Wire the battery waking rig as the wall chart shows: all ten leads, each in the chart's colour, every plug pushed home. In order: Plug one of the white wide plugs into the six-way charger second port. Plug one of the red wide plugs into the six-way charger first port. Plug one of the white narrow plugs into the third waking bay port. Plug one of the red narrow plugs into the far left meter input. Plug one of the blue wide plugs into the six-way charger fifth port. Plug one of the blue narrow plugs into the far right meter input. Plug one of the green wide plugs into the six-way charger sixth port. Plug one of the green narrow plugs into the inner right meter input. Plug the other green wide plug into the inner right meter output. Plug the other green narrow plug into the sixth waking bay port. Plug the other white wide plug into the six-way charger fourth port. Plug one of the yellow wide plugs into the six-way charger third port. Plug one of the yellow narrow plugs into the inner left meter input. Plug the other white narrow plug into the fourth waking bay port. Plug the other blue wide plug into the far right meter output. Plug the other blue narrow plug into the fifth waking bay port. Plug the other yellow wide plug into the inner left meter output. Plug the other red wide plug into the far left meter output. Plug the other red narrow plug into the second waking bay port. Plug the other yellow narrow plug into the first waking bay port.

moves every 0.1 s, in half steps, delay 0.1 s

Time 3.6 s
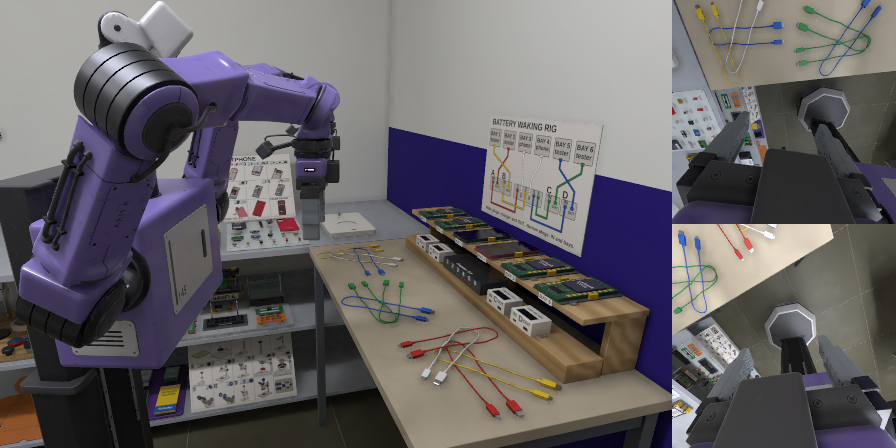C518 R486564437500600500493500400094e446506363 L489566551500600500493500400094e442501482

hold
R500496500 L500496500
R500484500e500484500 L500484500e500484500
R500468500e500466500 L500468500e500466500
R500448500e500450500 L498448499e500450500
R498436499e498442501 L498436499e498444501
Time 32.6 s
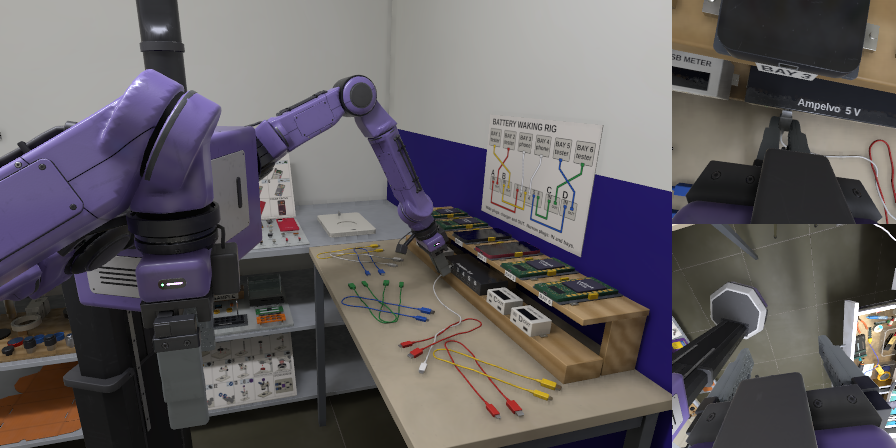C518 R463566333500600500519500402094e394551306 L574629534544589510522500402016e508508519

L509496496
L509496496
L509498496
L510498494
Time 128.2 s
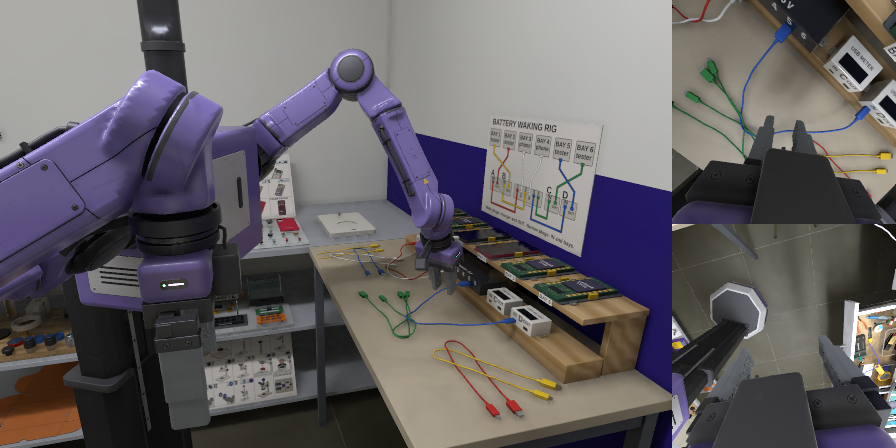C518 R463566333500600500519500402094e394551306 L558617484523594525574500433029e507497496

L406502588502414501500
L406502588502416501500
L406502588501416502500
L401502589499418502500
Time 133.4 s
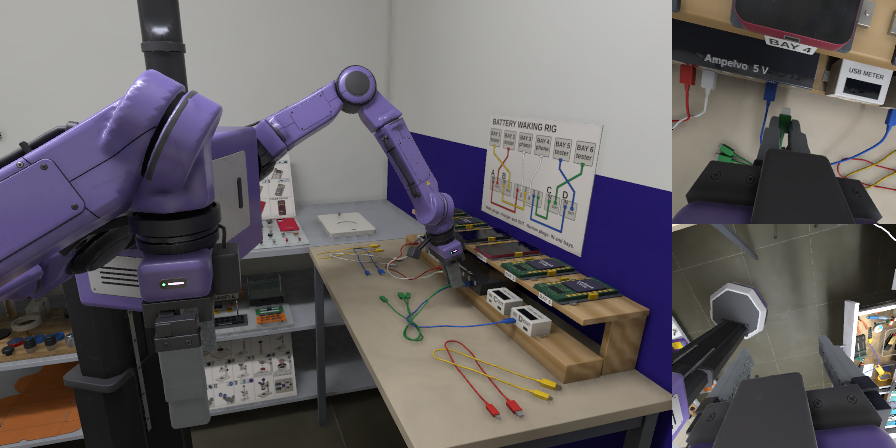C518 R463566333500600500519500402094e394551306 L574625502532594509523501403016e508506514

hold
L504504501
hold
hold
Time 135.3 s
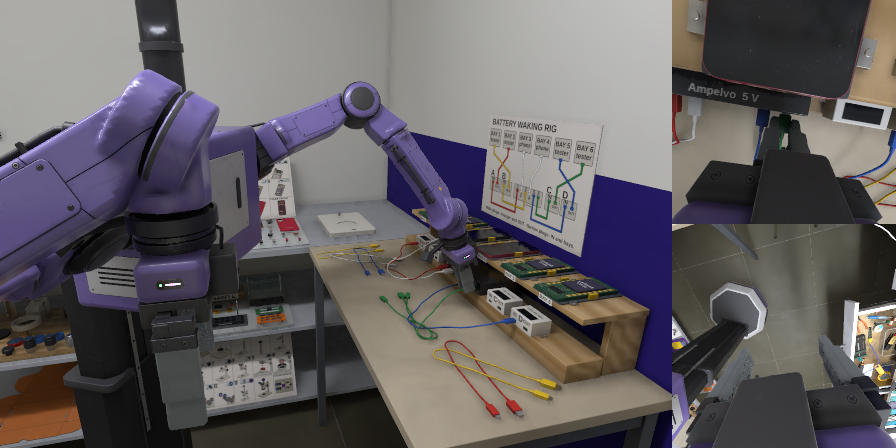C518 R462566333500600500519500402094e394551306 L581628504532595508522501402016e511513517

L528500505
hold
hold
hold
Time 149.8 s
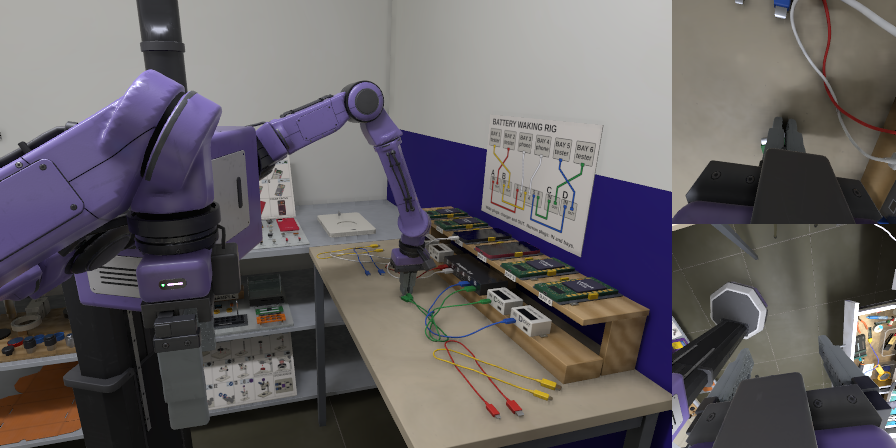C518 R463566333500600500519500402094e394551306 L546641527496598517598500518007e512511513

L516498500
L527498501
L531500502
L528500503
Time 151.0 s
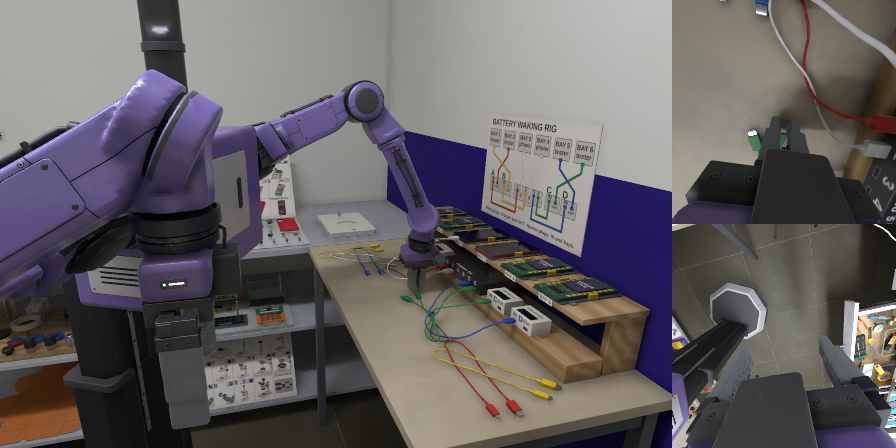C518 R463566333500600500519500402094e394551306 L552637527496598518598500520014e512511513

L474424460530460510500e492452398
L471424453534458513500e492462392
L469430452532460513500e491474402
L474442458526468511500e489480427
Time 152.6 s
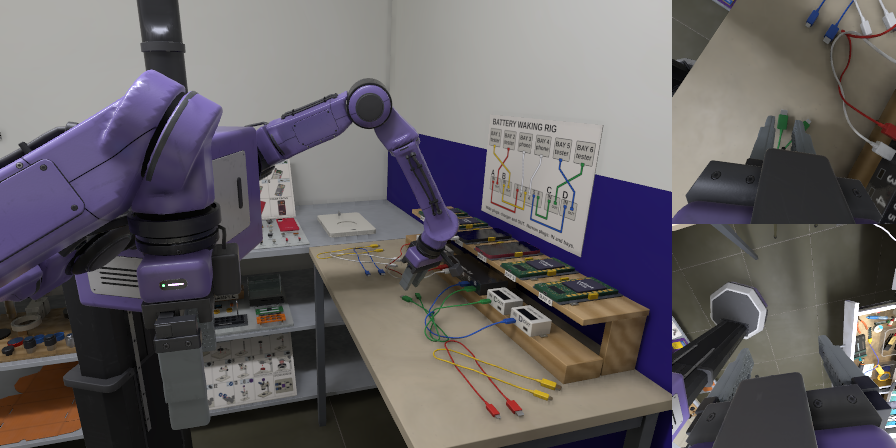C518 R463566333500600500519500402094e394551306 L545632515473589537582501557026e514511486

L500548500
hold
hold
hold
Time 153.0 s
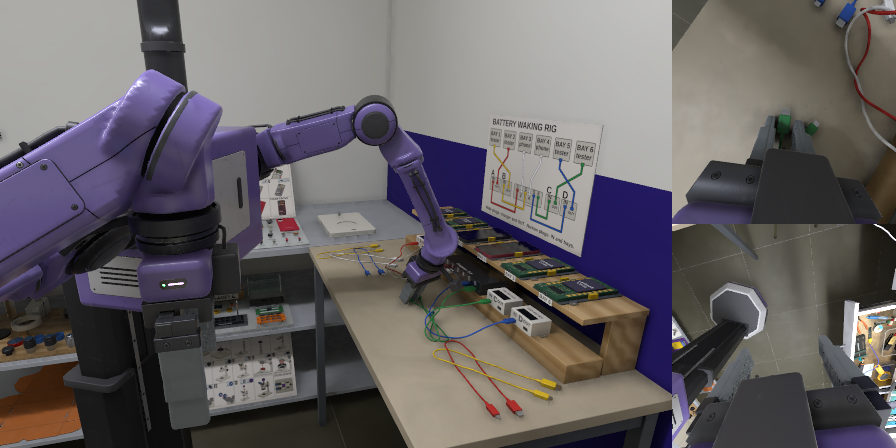C518 R463566333500600500519500402094e394551306 L545640515473589537582500558026e517519485

hold
L500500500500500500474
hold
hold
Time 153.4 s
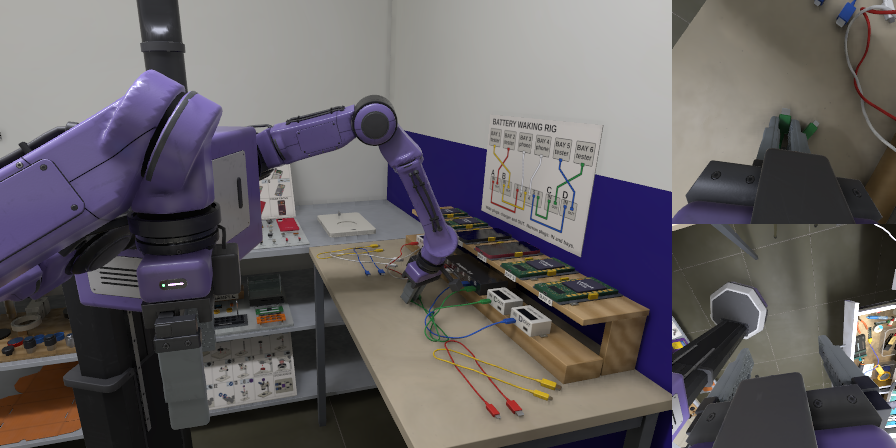C518 R463566333500600500519500402094e394551306 L545640515474589537582500558016e517519485

hold
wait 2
L500474500
L501446496500504500500
L500414484500522500500
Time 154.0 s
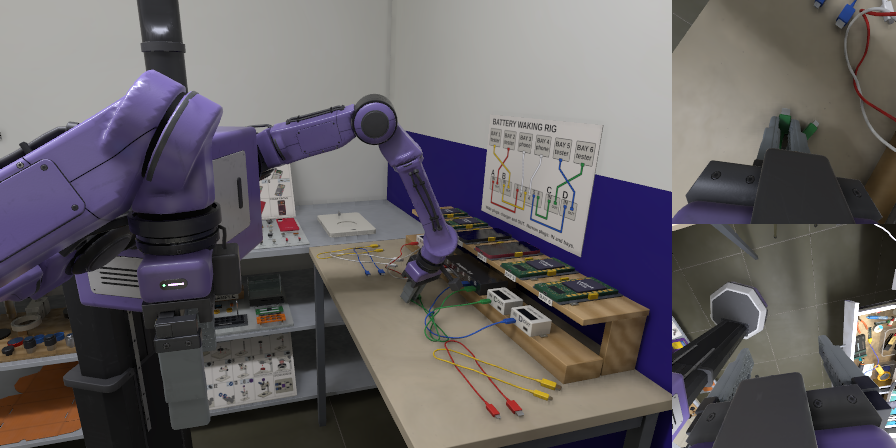C518 R463566333500600500519500402094e394551306 L545639515474589537582500558016e517519485

L499404465500546500500e456408471
L499416442500566500500
L503438426499578502500
L510458418501584502500
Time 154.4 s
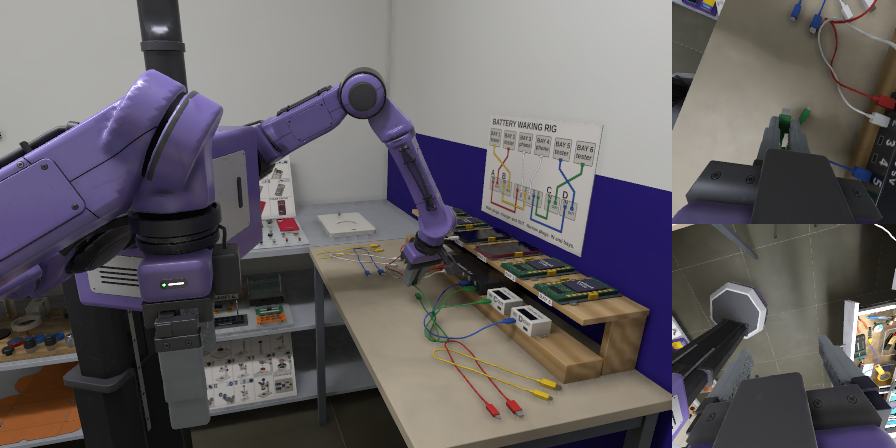C518 R463566333500600500519500402094e394551306 L545624509484589542594500535016e511505481

L520468418502588501500
L529474423500590500500e461468454
L534476426500590500500e465472470
L539476432500588500500
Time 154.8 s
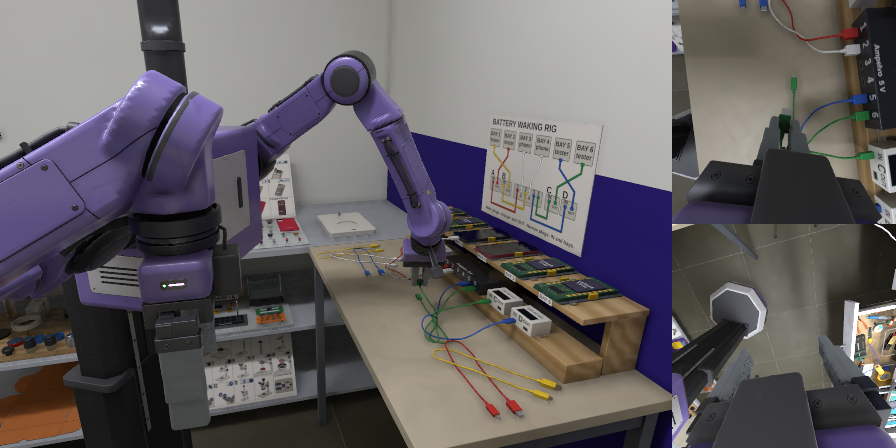C518 R463566333500600500519500402094e394551306 L549619496506589545599500486016e504498471

L543476433500588500500
L547478434500588500500
L551480435500590500500
L558486437498590499500
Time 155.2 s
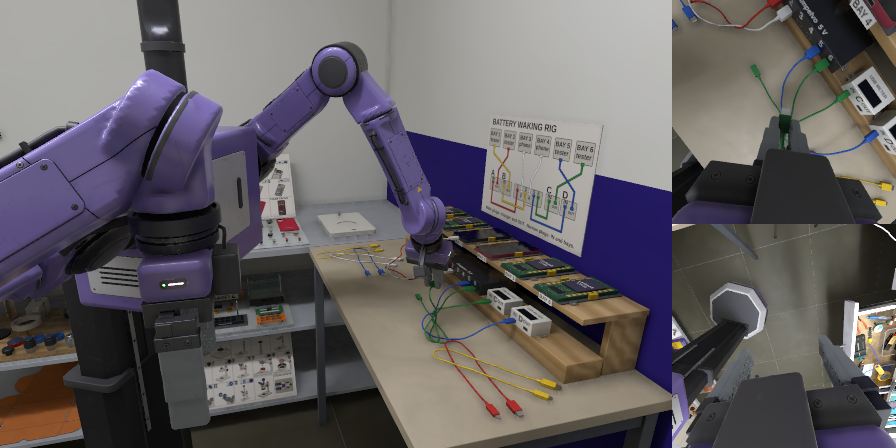C518 R463566333500600500519500402094e394551306 L556615485527589537580501440016e499494468

L570494442498588499500e514500526
L583514454498586499500
L593534469500578500500
L595556486500558500500
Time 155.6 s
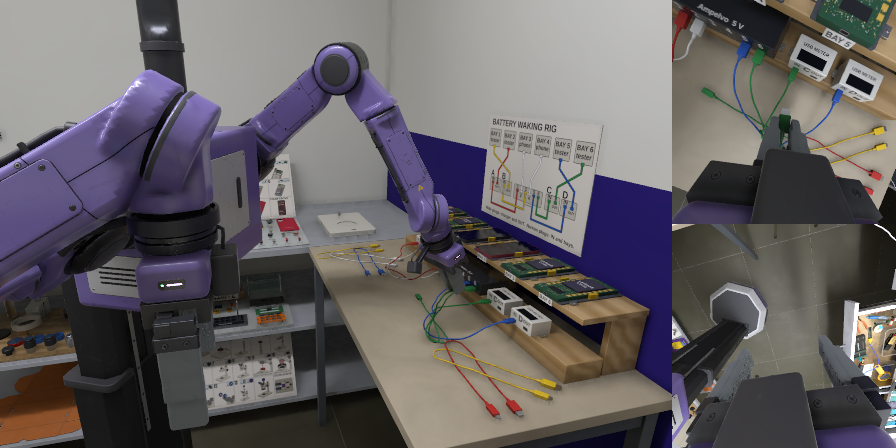C518 R463566333500600500519500402094e394551306 L567615476541589519542501409016e500494471

L591564500500534500500
L575562508498516499500
L557550511
L532532511
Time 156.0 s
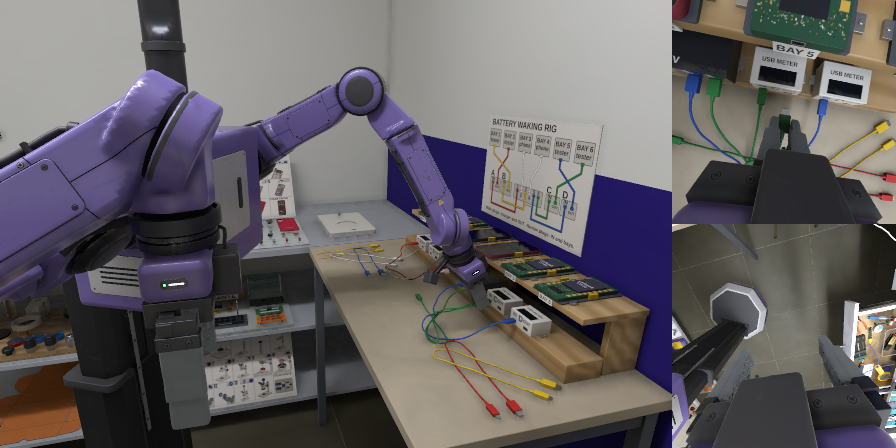C518 R463566333500600500519500402094e394551306 L581625475543590510522501402016e510505480

hold
L505504504501498498500
hold
hold
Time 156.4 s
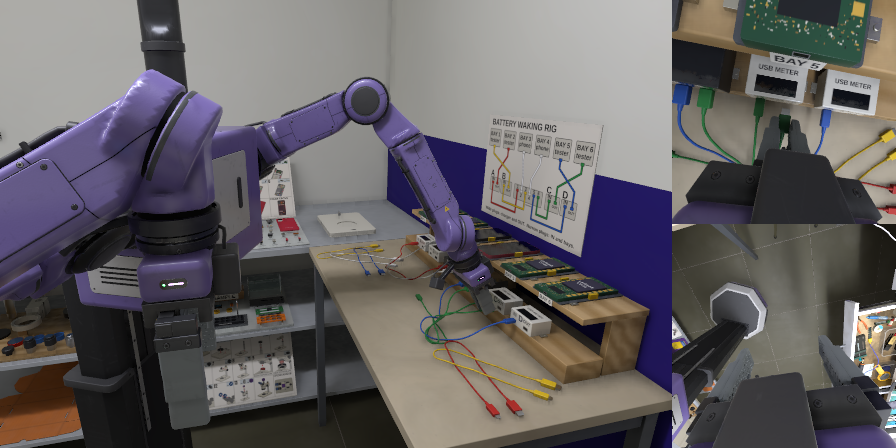C518 R463566333500600500519500402094e394551306 L584628477544589510522500402016e513510482

hold
L504500501
L510500503
L514500504
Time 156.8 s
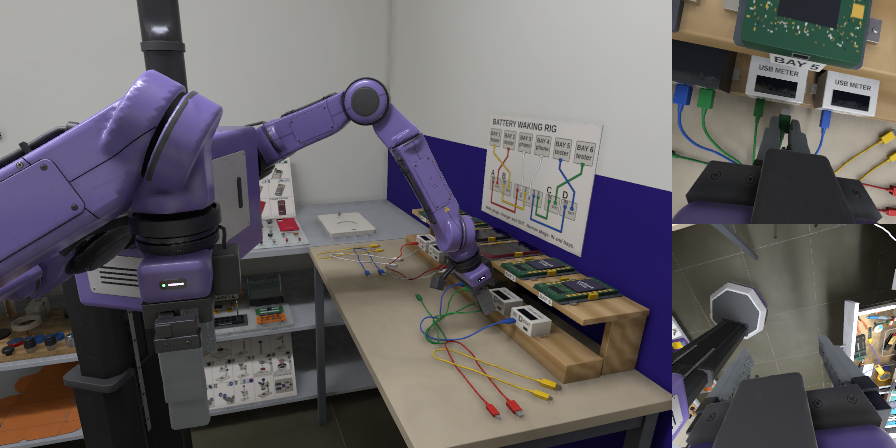C518 R463566333500600500519500402094e394551306 L585628477544589510522500402016e513510481

L517500505
L517498505
L518500503
L521500506
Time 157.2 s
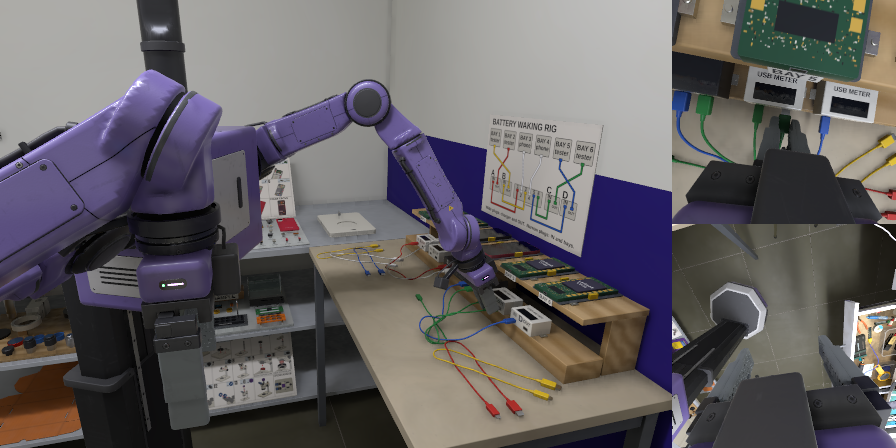C518 R463566333500600500519500402094e394551306 L587628477544589510522500402016e514511484

L523500506
L525500507
L527500507
hold
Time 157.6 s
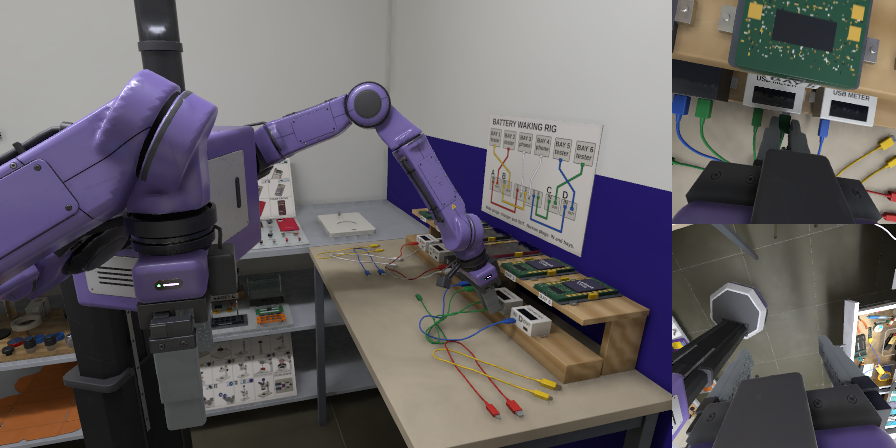C518 R462566333500600500519500402094e394551306 L588628477543590510522500402016e515513488

hold
hold
hold
L508500502
L498500499e494490484
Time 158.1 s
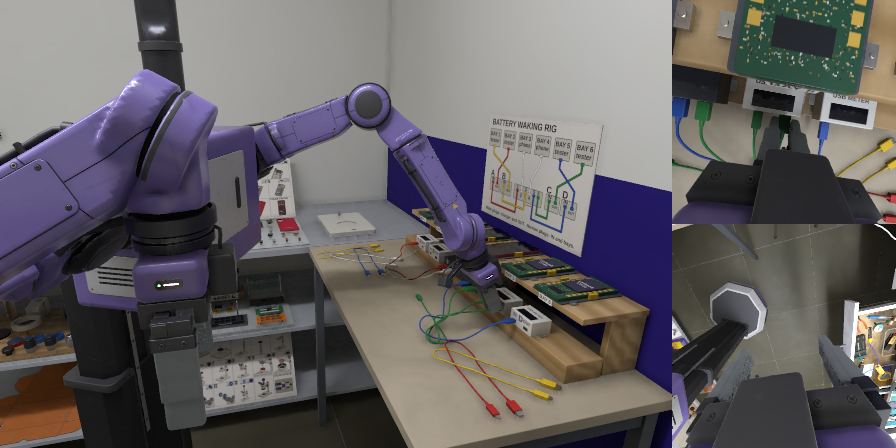C518 R462566333500600500519500402094e394551306 L589628477543590510522500402016e516513489

L496500499e494490484
Le496494491
hold
hold
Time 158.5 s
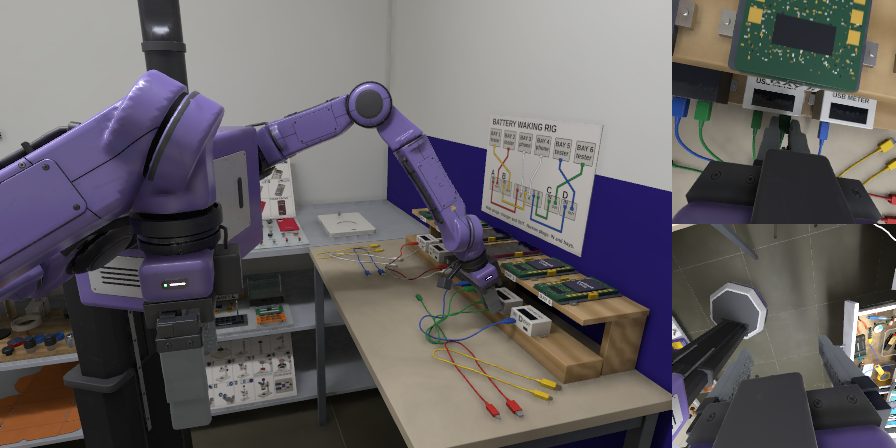C518 R463566333500600500519500402094e394551306 L589628477544589510522500402016e515512486

hold
L496498499500500500510
L496498499500500500507
hold
hold
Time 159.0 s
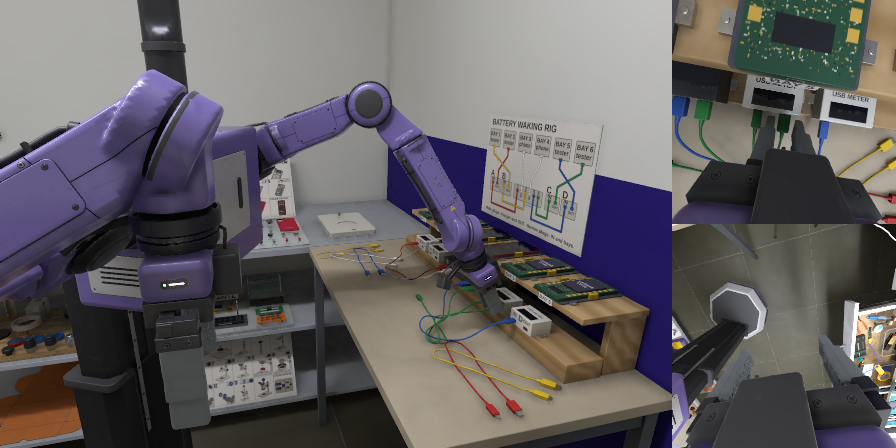C518 R463566333500600500519500402094e394551306 L588627477544589511522500402023e515512486

L492490500
L475468500
L454450510499490502500
L433444532500470500500
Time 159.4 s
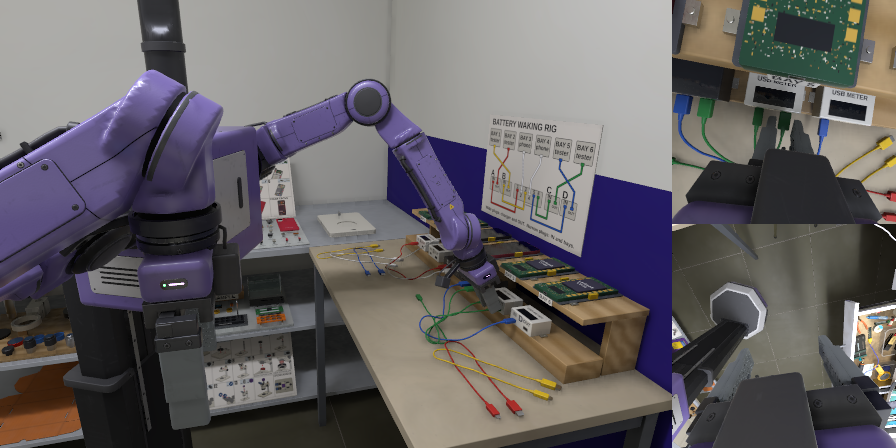C518 R463566333500600500519500402094e394551306 L587626477544589510522500402023e514510486

L425452554500448500503
L427468569500430500500
L436482576500420500500
L444492578499416502500e490488491
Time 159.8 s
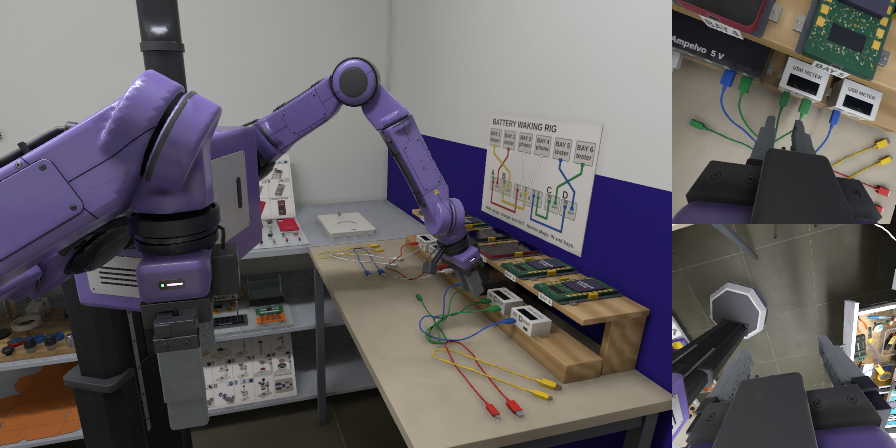C518 R463566333500600500519500402094e394551306 L576618484541589520543500410026e507499479

L448498577501414502500e499498502
L452500576501414502500e505504512
L453502574502414501500e509508513
L452504576500414500500
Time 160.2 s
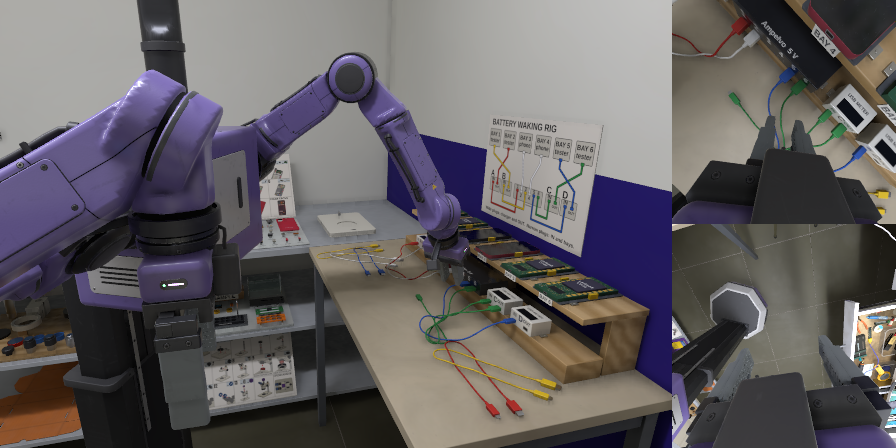C518 R463566333500600500519500402094e394551306 L567617496527589536579500439026e506498478

L452504576500416500500
L452504578500422500500
L453504574499432502500
L457502567499446502500
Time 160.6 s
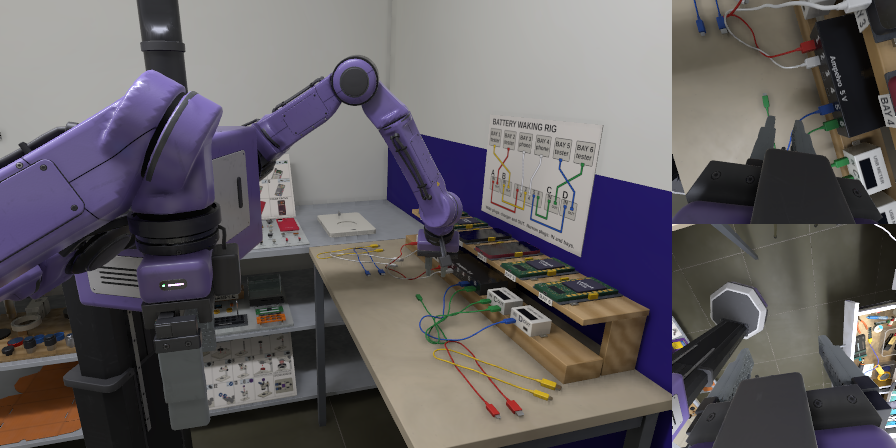C518 R463566333500600500519500402094e394551306 L560617508508589544598500482026e507499482

L467500551500464500500
L481500530502480501500
hold
L497500503
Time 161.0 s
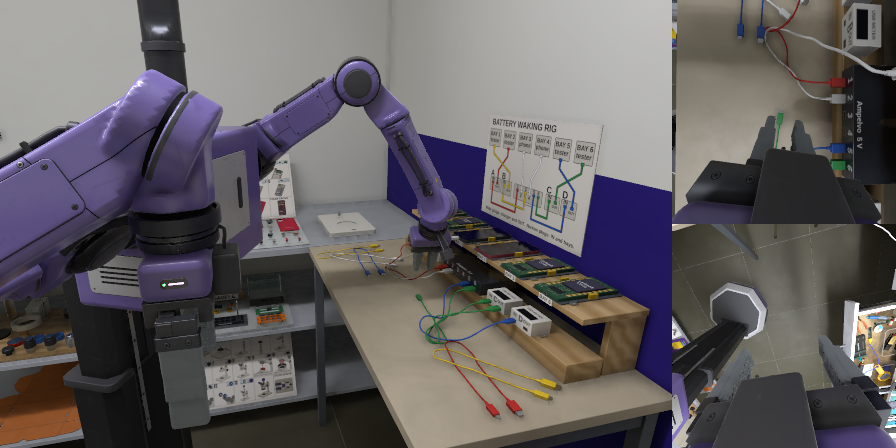C518 R463566333500600500519500402094e394551306 L554618517497589545600500507026e508500485

hold
hold
L500532500
L501564498500498500500e528546497
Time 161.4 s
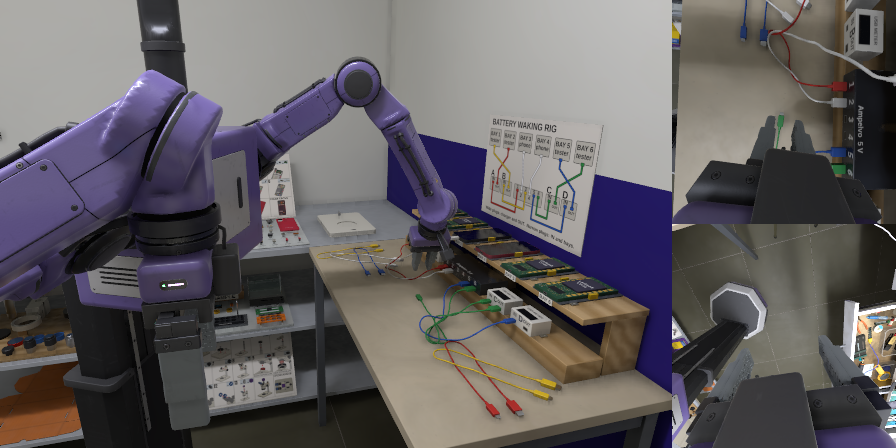C518 R463566333500600500519500402094e394551306 L553618518496589545600501508026e508500485

L499596496500496500500
L499608496
L499598498
L498576499
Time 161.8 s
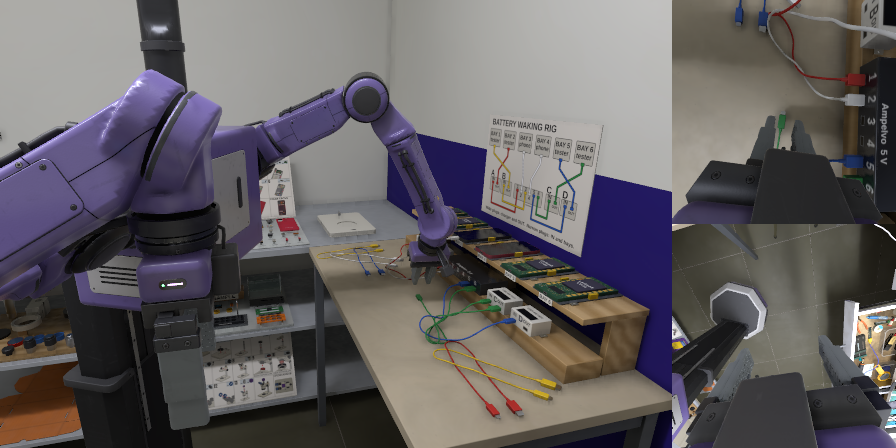C518 R463566333500600500519500402094e394551306 L553630517495589545599501510026e514509484

L498546499
L500522500
hold
hold
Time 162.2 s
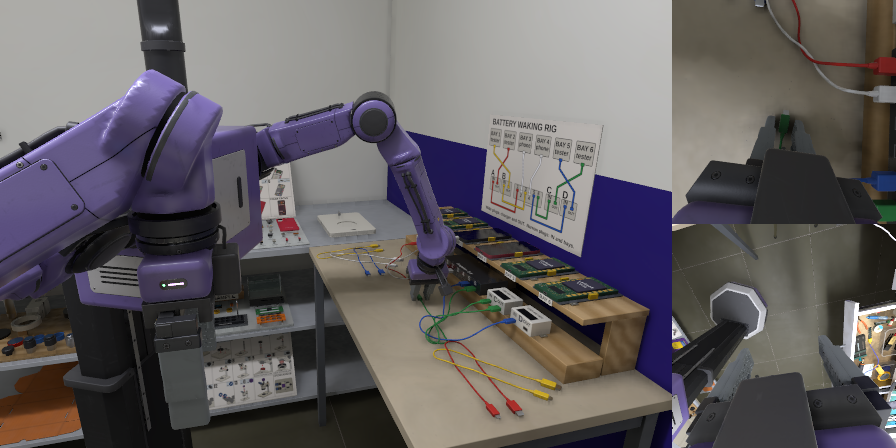C518 R463566333500600500519500402094e394551306 L553640517495589545599501510026e517518483

L499500502500500500474
hold
hold
L500500500
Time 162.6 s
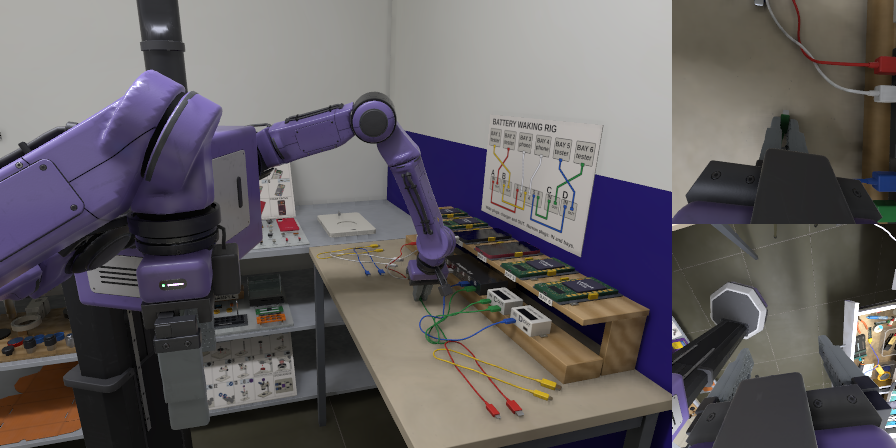C518 R463566333500600500519500402094e394551306 L553640517495589545599500510012e517518483

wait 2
L501474498
L500446494500502500500e483452508
L498412477500512500500
L497396451500526500500
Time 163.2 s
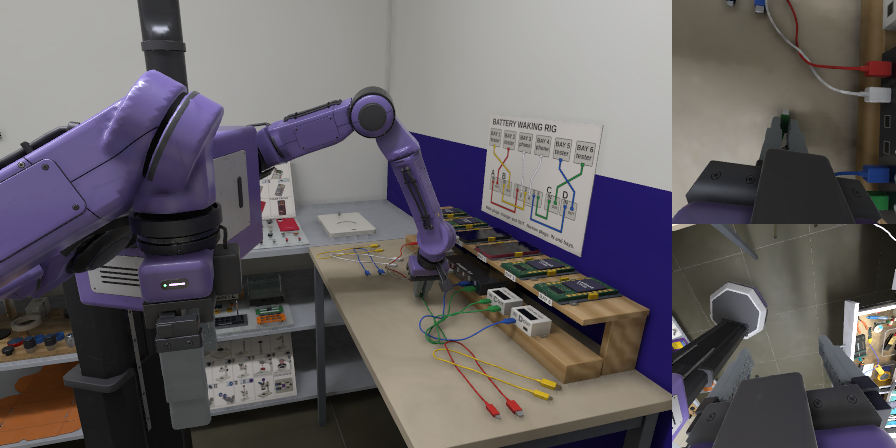C518 R463566333500600500519500402094e394551306 L553635517495589545600500509012e516515483

L495400420500542500500
L493414397500554500500
L497432381499562502500e440436446
L504444377499568502500e444448454
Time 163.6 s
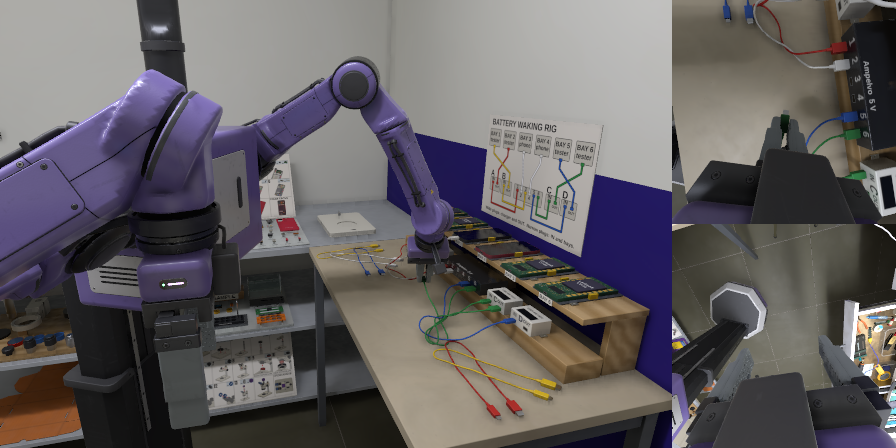C518 R463566333500600500519500402094e394551306 L553620504507589545599500486012e507500477

L516452378499570502500e451460466
L526456381500572500500e459466474
L536458383500574500500e468474487
L545458386500574500500e480480499
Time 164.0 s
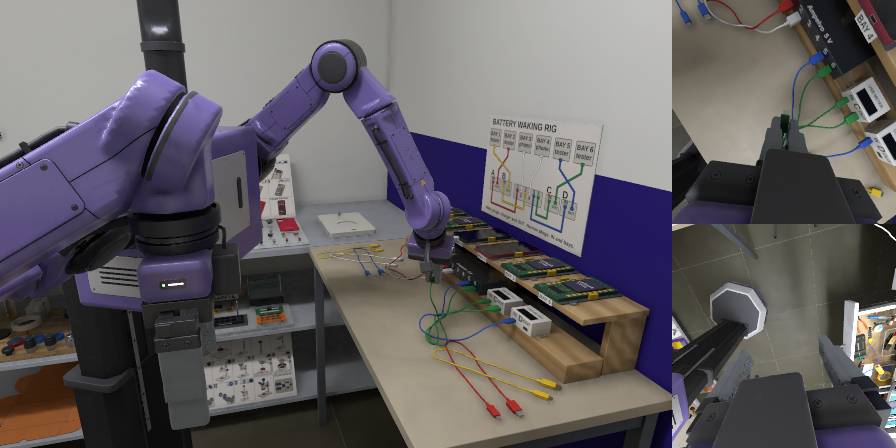C518 R463566333500600500519500402094e394551306 L555612484523589539586501449012e499493470

L556460387500574500500e491488510
L563460389500572500500e504494522
L572462393498570499500
L584464398498566499500
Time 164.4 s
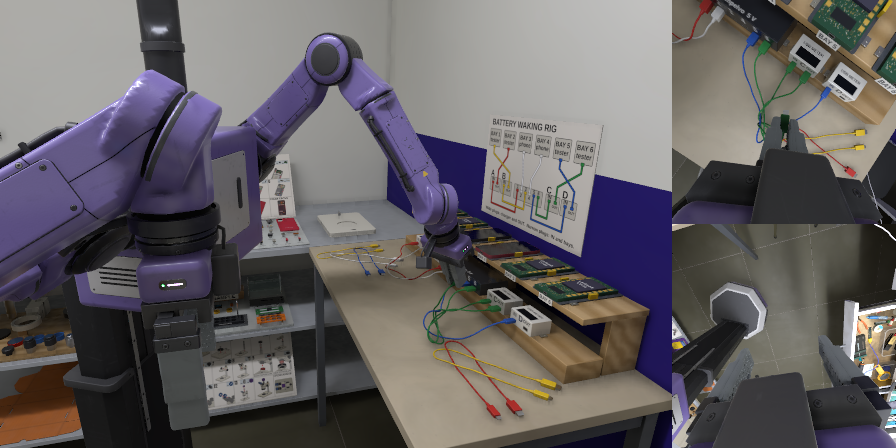C518 R463566333500600500519500402094e394551306 L564605466536589527558501419012e496490471

L600468407498562499500
L614476423498554499500
L618494447499536498500e564570540
L613512473499520498500e561580527
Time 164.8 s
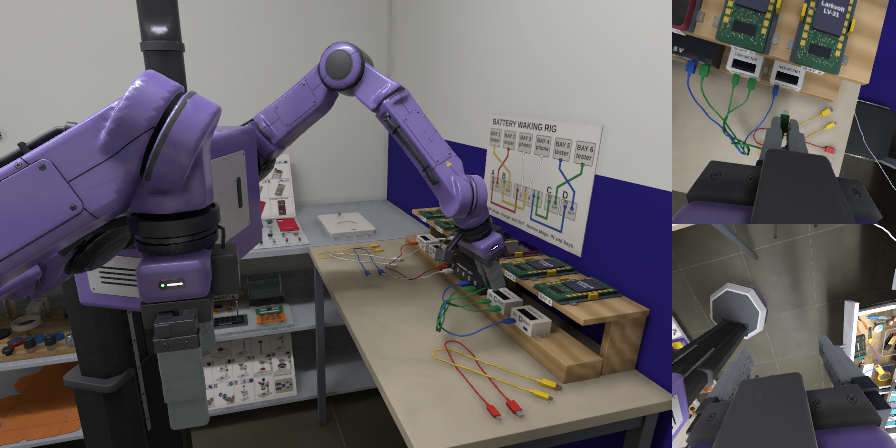C518 R463566333500600500519500402094e394551306 L580600451543589513527501404012e503494478

L593524494
L567528506
L540520507
L517512505
